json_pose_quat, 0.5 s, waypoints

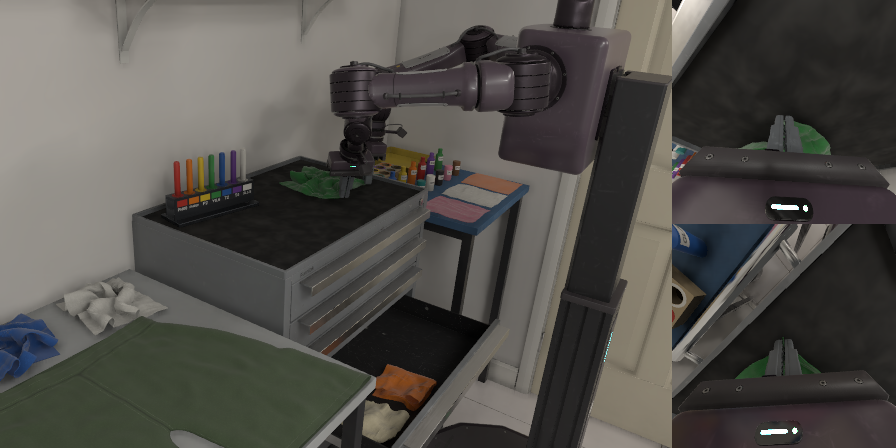R 572 -149 973, 2 3 -100, -79 61 0, 2. L 535 42 994, 26 -24 -94, 67 74 0, 2. Base. Camera -236 1360 1545, 47 -79 -39, -84 -54 7
{"right": {"position": [0.572, -0.149, 0.973], "rotation": [0.017, -0.443, 0.896, 0.011], "gripper": 0.002}, "left": {"position": [0.535, 0.042, 0.994], "rotation": [0.164, 0.353, 0.919, -0.065], "gripper": 0.002}, "base": [0.000, 0.000, 0.000]}

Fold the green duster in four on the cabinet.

{"right": {"position": [0.569, -0.147, 0.989], "rotation": [0.018, -0.439, 0.898, 0.010], "gripper": 0.000}, "left": {"position": [0.535, 0.044, 1.011], "rotation": [0.160, 0.366, 0.915, -0.057], "gripper": 0.000}}
